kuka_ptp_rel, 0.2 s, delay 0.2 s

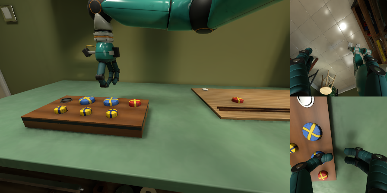R joints 90 58 -56 83 81 -95 92, 581 -232 75, 1 -1 -100, 66 -75 1, 25, tips 0 -22 129, 12 20 131, -12 21 130. L joints -43 96 101 119 -60 116 -48, 272 425 312, -1 1 -100, 12 -99 -1, 126, tips 0 75 145, 12 -74 147, -12 -74 147. Torso joints 409. Base. Head -40 21. Camera 171 -60 197, 71 -60 -36, -64 -77 0

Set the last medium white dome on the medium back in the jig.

R: PTP_REL {A1 -3.98, A2 6.45, A3 2.05, A4 3.08, A5 1.70, A6 1.40, A7 -3.44}
R: GRIP(25.4)
